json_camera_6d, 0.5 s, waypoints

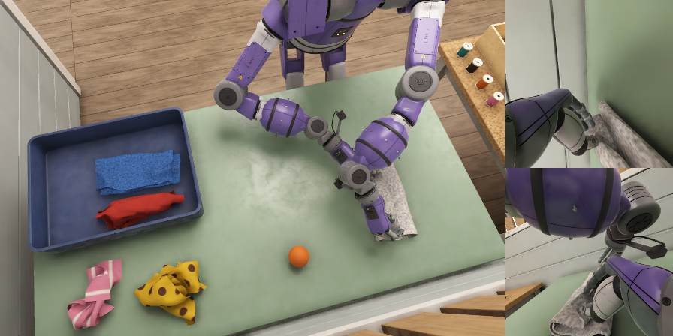R 383 -1 1069, 86 28 42, 7 76 -65, 18, tips 15 32 124, 21 65 126, 4 66 125, -14 65 123. L 415 172 1001, 80 27 54, 8 -93 35, 16, tips 15 -30 124, 21 -60 126, 5 -63 125, -13 -65 122. Base. Camera 1040, 1 -37 -93
{"right": {"position": [0.383, -0.001, 1.069], "rotation": [0.504, -0.590, -0.631, 0.070, 0.756, -0.651], "gripper": 0.018, "thumb": [0.015, 0.032, 0.124], "index": [0.021, 0.065, 0.126], "middle": [0.004, 0.066, 0.125], "ring": [-0.014, 0.065, 0.123]}, "left": {"position": [0.415, 0.172, 1.001], "rotation": [-0.599, 0.232, 0.766, 0.083, -0.934, 0.348], "gripper": 0.016, "thumb": [0.015, -0.030, 0.124], "index": [0.021, -0.060, 0.126], "middle": [0.005, -0.063, 0.125], "ring": [-0.013, -0.065, 0.122]}, "base": [0.000, 0.000, 0.000]}

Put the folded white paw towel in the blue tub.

{"right": {"position": [0.370, -0.008, 1.055], "rotation": [0.656, -0.632, -0.412, 0.309, 0.724, -0.617], "gripper": 0.036, "thumb": [0.015, 0.021, 0.124], "index": [0.021, 0.073, 0.125], "middle": [0.004, 0.072, 0.125], "ring": [-0.012, 0.072, 0.121]}, "left": {"position": [0.402, 0.171, 0.985], "rotation": [-0.777, 0.270, 0.568, -0.033, -0.919, 0.392], "gripper": 0.036, "thumb": [0.015, -0.021, 0.124], "index": [0.021, -0.072, 0.126], "middle": [0.004, -0.073, 0.125], "ring": [-0.012, -0.072, 0.121]}, "base": [0.000, 0.000, 0.000]}
